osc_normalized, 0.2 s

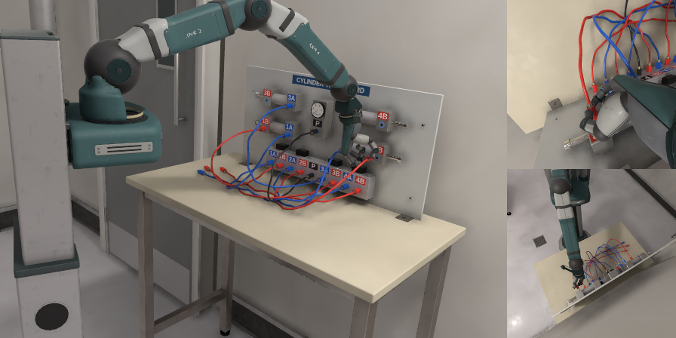R 785 4 1014, 74 -39 -56, -30 55 -78, 3, tips 19 34 106, 18 58 108, 6 45 62. Base. Camera -115 -1030 1396, 42 85 -31, 90 -43 5

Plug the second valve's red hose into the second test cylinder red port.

[0.019, -0.006, -0.009, 0.000, 0.000, 0.000, 1.00, 0.000, 0.000, 0.000, 0.000, 0.000, 0.000, 0.000, 0.000, 0.000, 0.000, 0.000, 0.000]
